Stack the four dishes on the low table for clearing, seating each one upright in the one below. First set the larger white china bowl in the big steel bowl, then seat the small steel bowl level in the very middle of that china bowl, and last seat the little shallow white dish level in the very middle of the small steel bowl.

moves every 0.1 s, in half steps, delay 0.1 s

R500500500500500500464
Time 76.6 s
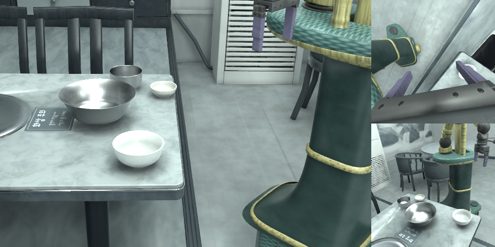C527 R548586519499600500434499425110e574483579

R490508500500496500500
R473520498500490502500
R450536497500482502500
R430550498501472504500
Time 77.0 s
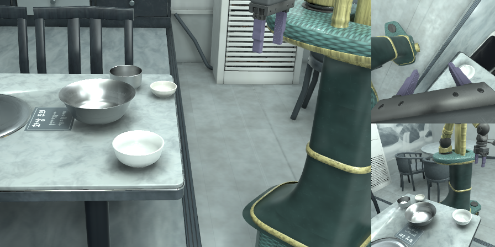C527 R544589519498600500438499422074e572485578

R415560497501468504500
R411562496501466504500
R411562498501466506500
R413564498499466506500
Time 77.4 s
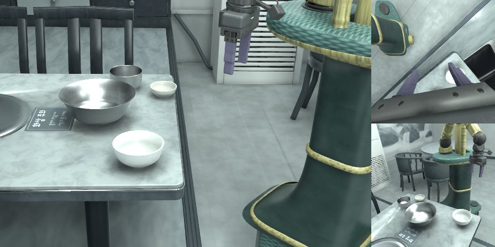C527 R524603519495600501461499408074e557497573

R413564498499468506500
R411564498501468504500
R411564496501466504500
R413564496499466506500
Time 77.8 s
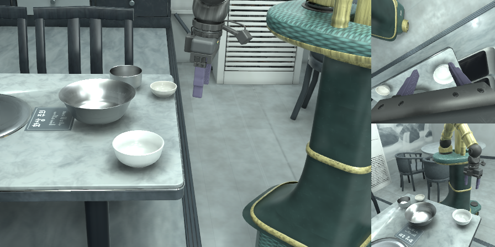C527 R505617518492600500485499401074e544511571

R413564498499466506500
R415564495499466506500
R415564497499468506500
R417562497501468506500
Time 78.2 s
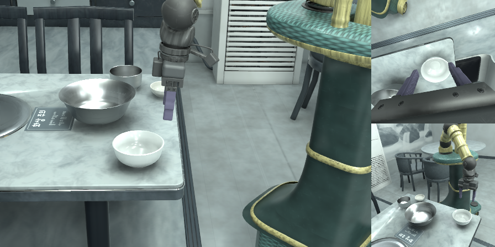C527 R489630517489599498507499400074e535524570

R430552498501472504500
R448540498499480502500
R471522499499488502500
R490508500
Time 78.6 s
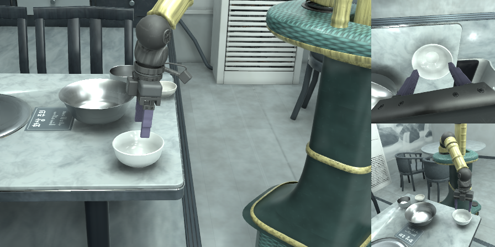C527 R475640517487599496525500403074e527543571

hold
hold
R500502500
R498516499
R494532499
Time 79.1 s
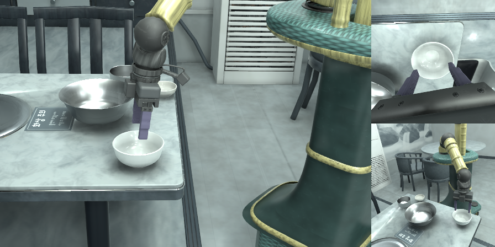C527 R475641517487599496526500403074e527545571

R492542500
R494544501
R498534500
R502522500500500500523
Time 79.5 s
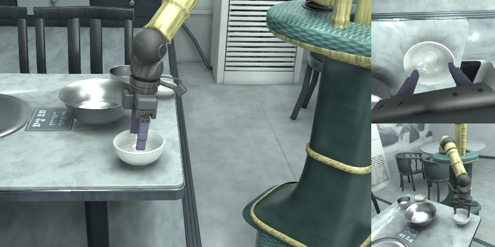C527 R473649517487599496526500403074e526551570

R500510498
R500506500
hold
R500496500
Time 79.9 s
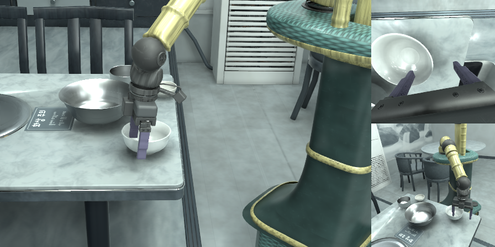C527 R473652517487599496526500403097e526554569

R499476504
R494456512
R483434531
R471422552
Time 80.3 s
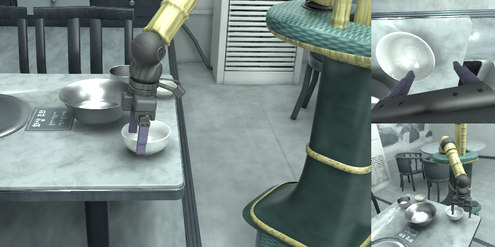C527 R472648519487599496526500403097e526550571

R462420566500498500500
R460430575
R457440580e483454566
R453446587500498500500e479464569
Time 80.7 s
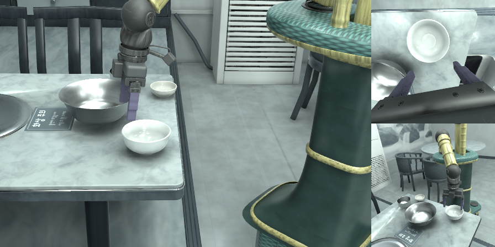C527 R465632532487599496527500404097e523536581

R449454590e479474569
R448464592
R447476597
R445488599
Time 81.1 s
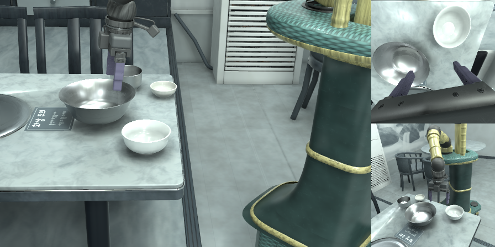C527 R455622551487599496527500404097e519530596

R448506594500498500500
R452524585
R464532564
R475530543
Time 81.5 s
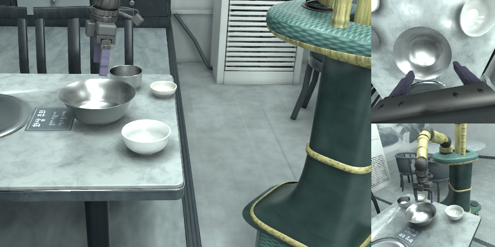C527 R444623571487599496528500404097e514533608

R490518519
hold
hold
R499500502500500500500
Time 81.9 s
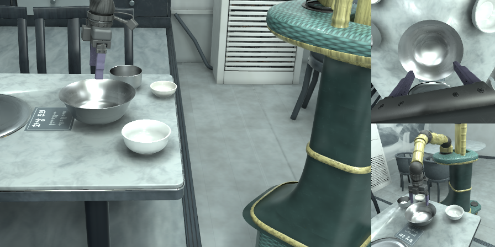C527 R441627575487599496529500404097e513537610

R497500505
R499500504
R502500500500500500477
R514504482500496500500
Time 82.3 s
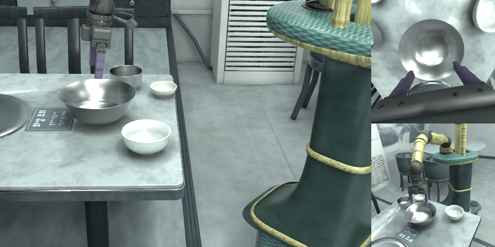C527 R441627577487599496529500404097e513537611

R530508462500492500500
R552512441500488502500
R564516423500484502500
R573518415500482500500
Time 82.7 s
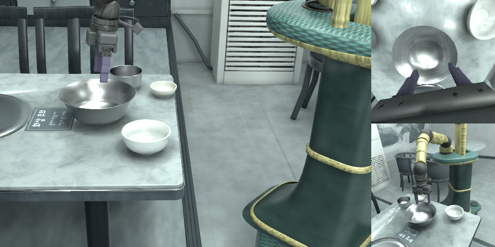C527 R448629567486599495535500406074e515532605

R573522415500482500500
R571524418500482500500
R573524417498482500500
R569526418498482500500e516502455
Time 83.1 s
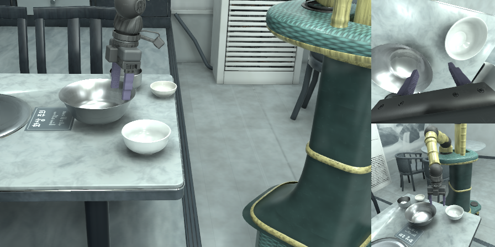C527 R463634549487599493547500412074e519530594

R566526423500482502500e516508453
R553524438500484502500e514510456
R537518456500490500500
R518510479
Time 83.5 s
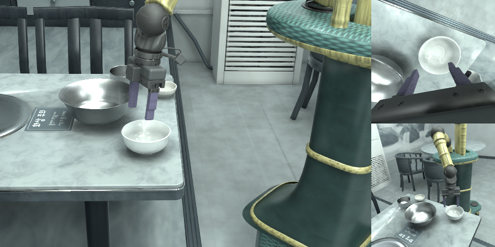C527 R475639535487599492557501418074e522531587

hold
hold
hold
R499500502
hold
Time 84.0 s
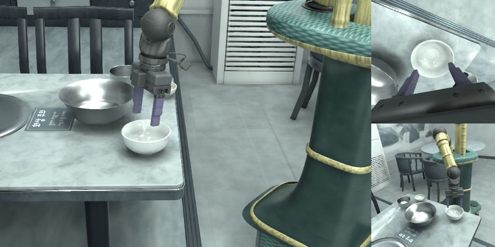C527 R477640533487599491558500419074e522532585

R499500502
R499498502
R500498502500498500500
R502498500
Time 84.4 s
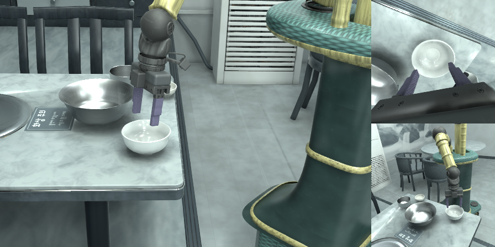C527 R477641533487599491558500419074e522532585

hold
R500502500
R499518502
R500534500
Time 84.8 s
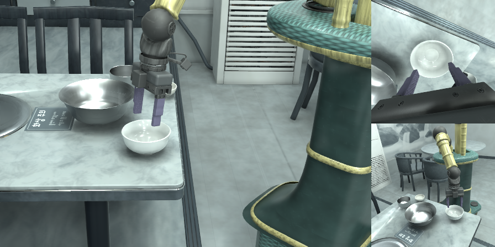C527 R477641533487599491559500419074e522533585

R501542498
R501542498
R501532498
R501522498500500500523
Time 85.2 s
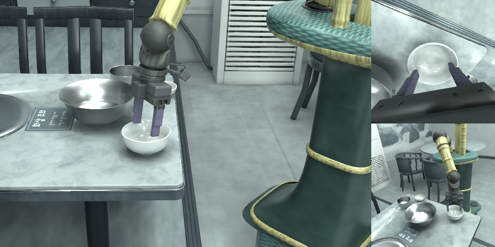C527 R477650533488599491559500419074e521539583

R500512498
R501506498
R502504500
hold
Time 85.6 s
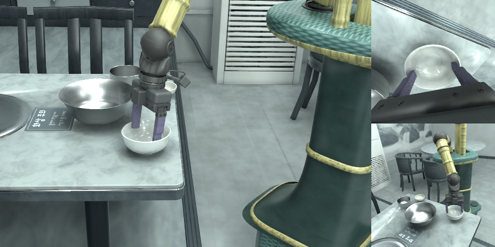C527 R477652532487599491559500419089e521540582

hold
hold
R502498500500500500500
R502494500
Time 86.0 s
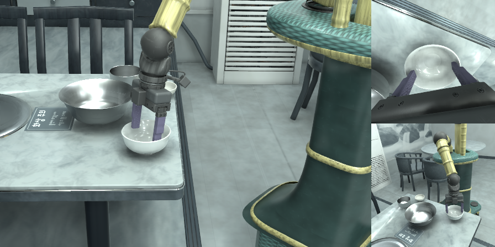C527 R477652532487599491559500419089e521540582

R502486500
R500482500
R500486500
hold
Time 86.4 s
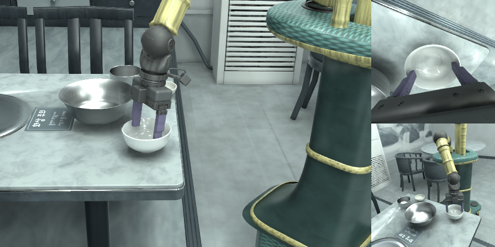C527 R478650532487599491559500419089e521539583

hold
hold
hold
R503498497
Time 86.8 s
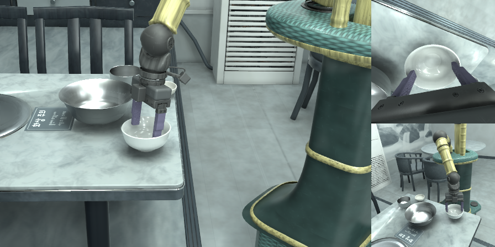C527 R478649532488599491559500419089e522538582

R499498502
R496498507
hold
hold
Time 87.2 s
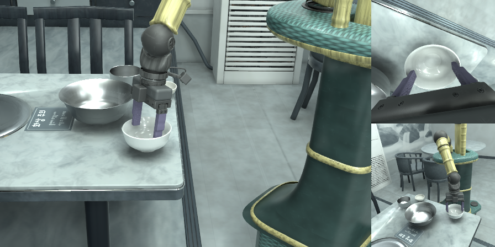C527 R477649532487599491559500419089e521538583

hold
hold
hold
hold
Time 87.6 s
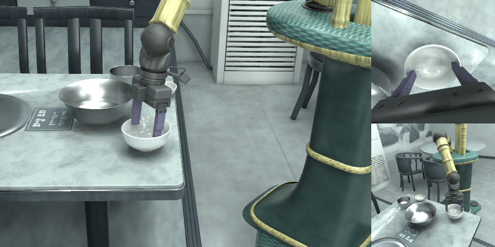C527 R477649532487599491558500419089e521538583

hold
hold
hold
hold
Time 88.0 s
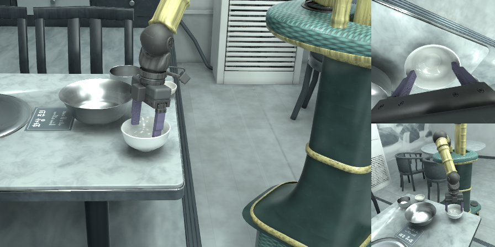C527 R477649533487599491558500419089e521538583

R503498497
R503498497
hold
R501498498
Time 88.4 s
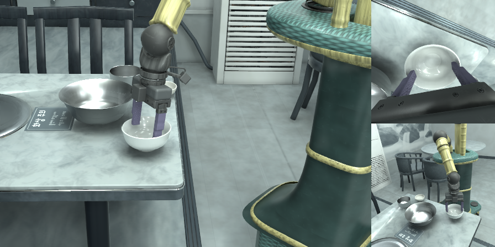C527 R478649532487599491559500419089e521538583

hold
hold
hold
hold
hold
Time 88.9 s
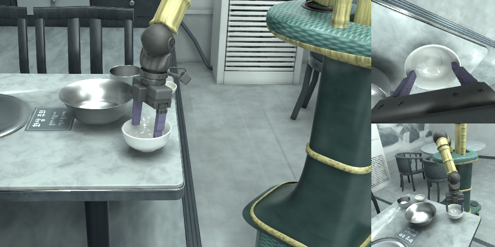C527 R478649532487599491559500419089e521538583

R499498502
R500498500
hold
R500498502
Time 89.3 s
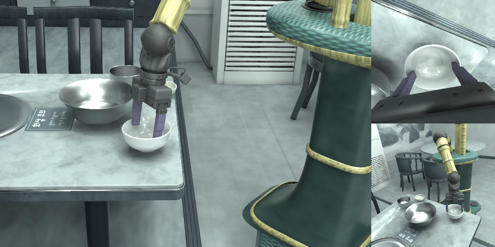C527 R478649531487599491559500419089e522539582

R497498505
R497496505
hold
hold
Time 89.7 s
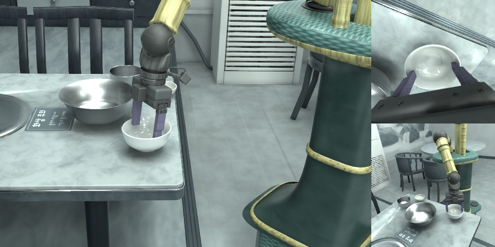C527 R477649532487599491559500419089e521538583

hold
hold
hold
R503498497
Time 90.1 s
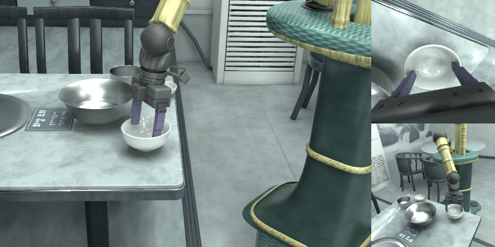C527 R477649533487599491558500419089e521538583

hold
hold
hold
hold
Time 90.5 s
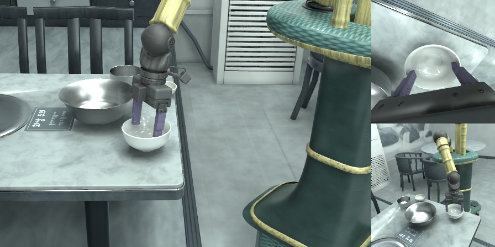C527 R477649533487599491558500419089e521538583

hold
hold
hold
hold
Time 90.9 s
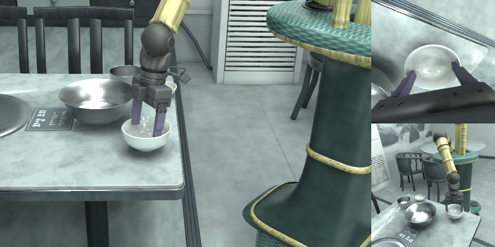C527 R477649532487599491558500419089e521538583

hold
hold
R500498500
hold
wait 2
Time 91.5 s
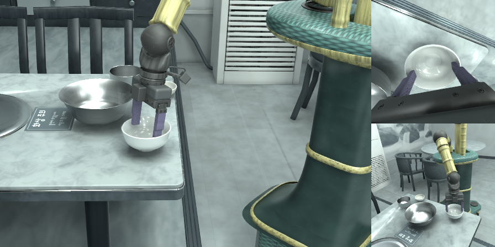C527 R477649533487599491559500419089e521538583

R503498497
R502498500
hold
hold
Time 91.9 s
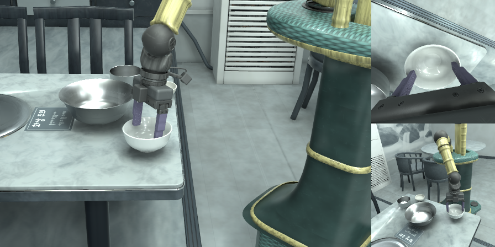C527 R478649532487599491559500419089e522538582

R499498502
hold
hold
hold
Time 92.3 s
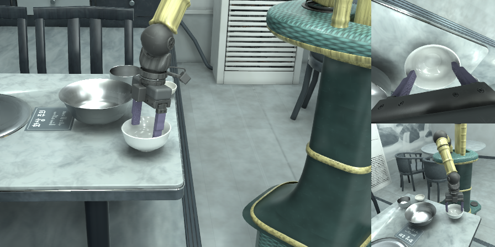C527 R477649533487599491559500419089e521538583

hold
R503498497
hold
hold
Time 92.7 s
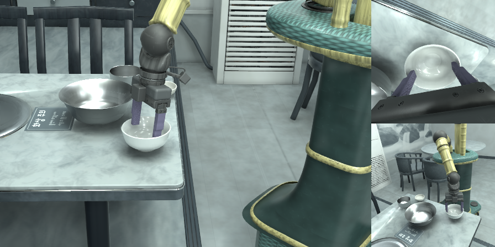C527 R477650532488599491559500419089e521538583

hold
R500498500
R500498498
hold
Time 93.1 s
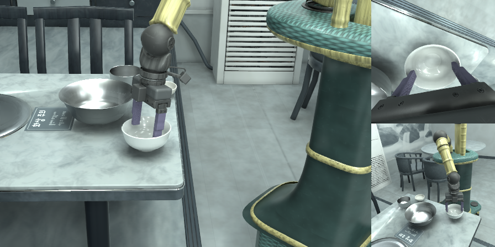C527 R477649532487599491559500419089e521538583

hold
hold
hold
hold
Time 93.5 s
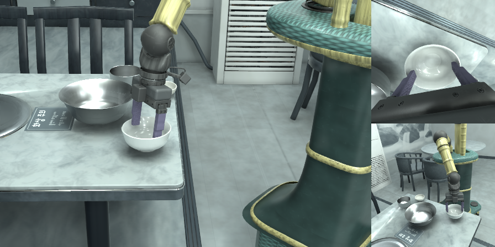C527 R477649532487599491559500419089e521539583

hold
hold
R500474502
R500448502
R489422515500506500500
